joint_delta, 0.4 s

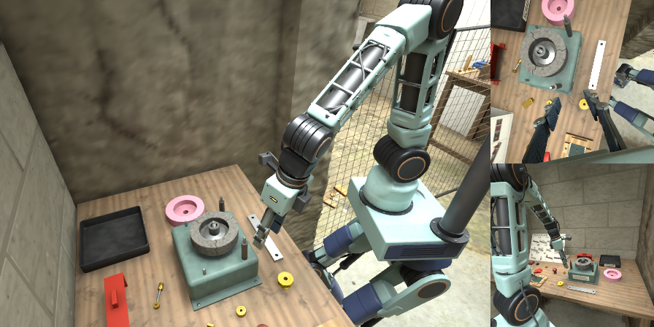R joints -5 6 29 120 -18 49 -94, 400 169 988, 20 -10 -98, -66 -75 -6, 56. Torso joints 306. Base. Camera 474 648 1527, -3 -82 -58, -100 4 0

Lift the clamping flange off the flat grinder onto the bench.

R458518472475183494624500 B500500500
